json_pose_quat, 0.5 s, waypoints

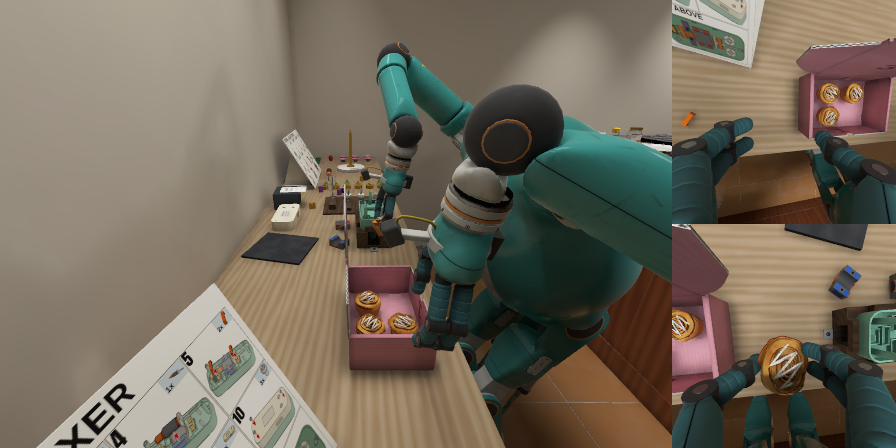R 359 -11 158, 19 -9 -98, -1 -100 9, 41, tips 0 -29 146, 12 26 146, -12 31 147. L 352 425 218, 17 -21 -96, -4 -98 21, 66, tips 0 42 146, 12 -41 147, -12 -41 147. Base. Camera 446 743 479, 5 -91 -40, -100 -4 -3
{"right": {"position": [0.359, -0.011, 0.158], "rotation": [0.046, 0.994, 0.000, 0.097], "gripper": 0.041, "thumb": [0.000, -0.029, 0.146], "index": [0.012, 0.026, 0.146], "middle": [-0.012, 0.031, 0.147]}, "left": {"position": [0.352, 0.425, 0.218], "rotation": [0.106, 0.990, -0.012, 0.087], "gripper": 0.066, "thumb": [0.000, 0.042, 0.146], "index": [0.012, -0.041, 0.147], "middle": [-0.012, -0.041, 0.147]}, "base": [0.000, 0.000, 0.000]}

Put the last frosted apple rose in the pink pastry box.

{"right": {"position": [0.338, 0.105, 0.139], "rotation": [0.047, 0.995, -0.002, 0.091], "gripper": 0.038, "thumb": [0.000, -0.027, 0.146], "middle": [-0.012, 0.029, 0.147]}}
